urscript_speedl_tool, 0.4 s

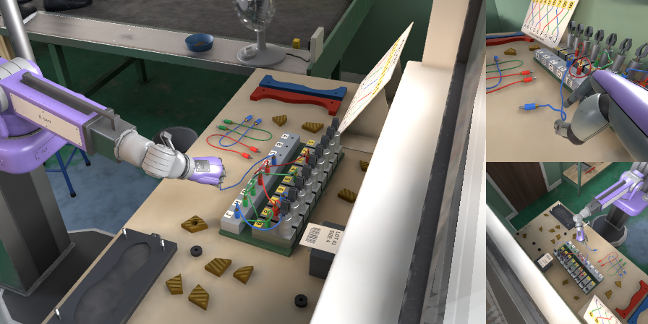R -126 892 1104, 0 85 53, 99 -7 10, 9, tips 15 28 122, 15 67 123, 6 36 87, -9 31 78, -18 32 70. Base. Camera 962, -3 61 79, 100 4 0

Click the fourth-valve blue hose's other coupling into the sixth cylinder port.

speedl(in_tool([0.023, 0.015, -0.004, 0.11, 0.09, -0.10]), a=5)
rq_move(230)
set_thumb([0.000, 0.000, 0.000])
set_index([0.000, 0.000, 0.000])
set_middle([0.000, 0.000, 0.000])
set_ring([0.000, 0.000, 0.000])
set_little([0.000, 0.000, 0.000])
set_base([0.000, 0.000, 0.000])
